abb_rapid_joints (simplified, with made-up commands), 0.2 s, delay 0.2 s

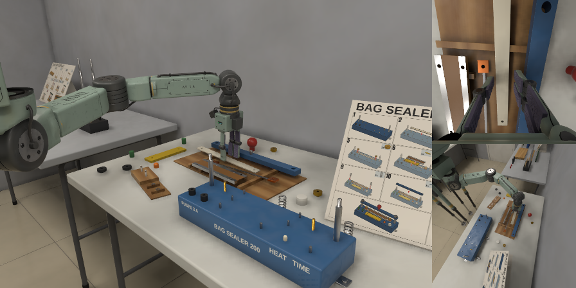R joints -33 96 92 70 -93 -92 52, 856 -4 36, 0 6 -100, 100 2 0, 39. Torso joints 604. Base. Camera 83 -788 462, 64 70 -33, 73 -68 -4
MoveAbsJ [-33.2,95.6,91.7,69.7,-93.0,-92.2,52.5], v10, fine, tool0;
g_MoveTo 39.2;
Set_torso [603.9];
Set_base [0.0,0.0,0.0];

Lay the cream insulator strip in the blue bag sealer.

MoveAbsJ [-34.0,95.4,91.6,71.3,-92.9,-92.1,51.7], v40, fine, tool0;
Set_base [-0.2,0.0,0.0];
